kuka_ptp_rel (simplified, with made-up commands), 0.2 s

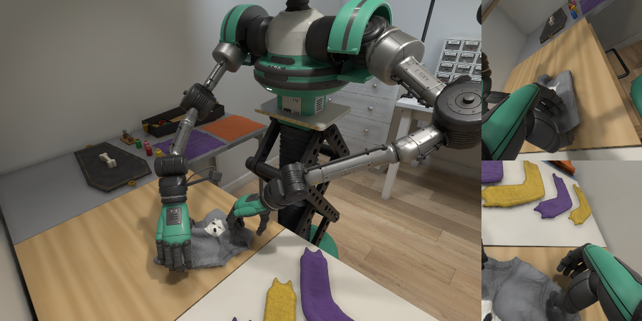R joints 54 2 -62 56 48 -51 -8, 556 93 802, -2 -4 -100, 62 78 -4, 36, tips 15 21 124, 21 72 126, 4 73 126, -12 73 122, -27 75 109. L joints 54 64 -85 109 88 -32 -39, 384 139 805, 2 -6 -100, -31 95 -7, 38, tips 15 -20 125, 21 -73 125, 4 -73 125, -12 -74 122, -27 -76 110. Torso joints 305. Base. Camera 770 536 1330, -59 -64 -50, -72 70 -5

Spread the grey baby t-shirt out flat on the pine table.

R: PTP_REL {A1 -0.24, A2 -0.34, A3 -0.02, A4 -0.98, A5 0.06, A6 0.71, A7 -0.56}
R: GRIP(36.6)
L: PTP_REL {A1 -0.47, A2 -0.41, A3 -0.08, A4 -0.68, A5 0.07, A6 0.41, A7 -0.54}
L: GRIP(37.9)
